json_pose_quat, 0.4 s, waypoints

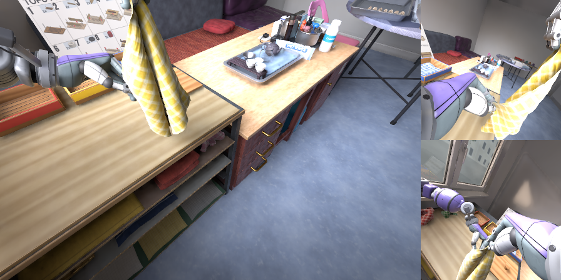R 507 108 369, -2 22 -98, 48 86 18, 0, tips 13 50 122, 22 51 126, 3 52 128, -12 47 122. L 540 167 196, -20 -79 -58, -96 27 -3, 0, tips 15 -46 123, 22 -52 126, 4 -46 125, -13 -47 122. Base. Head 0 50. Camera 197 0 435, 64 0 -77, 0 -100 0
{"right": {"position": [0.507, 0.108, 0.369], "rotation": [0.038, -0.246, -0.963, -0.102], "gripper": 0.000, "thumb": [0.013, 0.050, 0.122], "index": [0.022, 0.051, 0.126], "middle": [0.003, 0.052, 0.128], "ring": [-0.012, 0.047, 0.122]}, "left": {"position": [0.540, 0.167, 0.196], "rotation": [0.356, 0.531, -0.712, 0.290], "gripper": 0.000, "thumb": [0.015, -0.046, 0.123], "index": [0.022, -0.052, 0.126], "middle": [0.004, -0.046, 0.125], "ring": [-0.013, -0.047, 0.122]}, "base": [0.000, 0.000, 0.000], "head": [0.002, 0.872]}

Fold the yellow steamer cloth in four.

{"right": {"position": [0.475, 0.114, 0.356], "rotation": [0.043, -0.382, -0.916, -0.113], "thumb": [0.021, 0.084, 0.099], "index": [0.018, 0.024, 0.111], "middle": [0.005, 0.035, 0.117]}, "left": {"position": [0.549, 0.205, 0.215], "rotation": [0.281, 0.543, -0.753, 0.243], "thumb": [0.021, -0.084, 0.099], "index": [0.018, -0.024, 0.111], "middle": [0.005, -0.035, 0.117]}, "base": [0.000, 0.000, -0.001], "head": [0.001, 0.872]}
